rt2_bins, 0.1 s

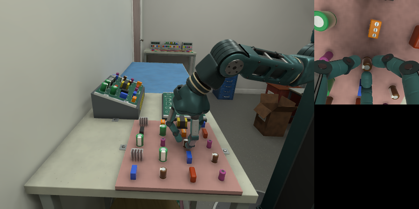R 441 -115 811, 0 0 -100, -70 71 0, 22, tips 0 -20 153, 16 10 152, -16 9 152. Base. Camera 696 234 1100, -38 -83 -40, -91 41 3

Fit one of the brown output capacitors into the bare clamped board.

0 128 128 128 128 128 128 216 128 128 128 128 128 128 128 128 128 128 128 128
